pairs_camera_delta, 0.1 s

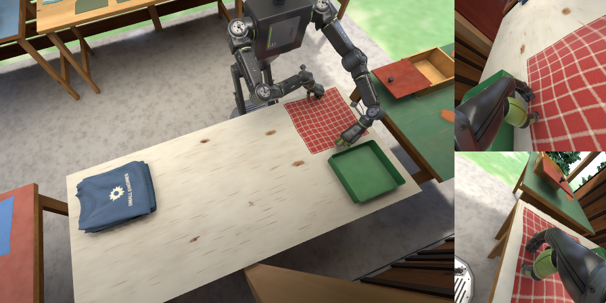R 522 -331 1377, 4 43 90, 100 -9 -1, 30, tips 15 24 124, 24 69 125, 6 69 126, -10 41 66, -21 39 59. L 628 -57 1243, 5 43 90, 81 -54 21, 28, tips 15 -25 125, 23 -68 125, 6 -68 125, -10 -40 66, -22 -39 60. Base. Camera 1138, -4 -43 -90

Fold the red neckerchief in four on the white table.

R: position x=+0 y=+1 z=+6 rotation rx=+0.4 ry=+0.3 rz=-0.1 grip=-1 thumb thumb_x=+0 thumb_y=-1 thumb_z=+0 index index_x=+0 index_y=+0 index_z=+0 middle middle_x=+0 middle_y=+0 middle_z=+0 ring ring_x=+0 ring_y=+0 ring_z=+0 little little_x=+0 little_y=+0 little_z=+0 | L: position x=+0 y=+3 z=+6 rotation rx=+0.1 ry=+0.4 rz=-0.1 grip=+1 thumb thumb_x=+0 thumb_y=+0 thumb_z=+0 index index_x=+0 index_y=-2 index_z=+1 ring ring_x=+0 ring_y=+0 ring_z=+0 little little_x=+0 little_y=+0 little_z=+0
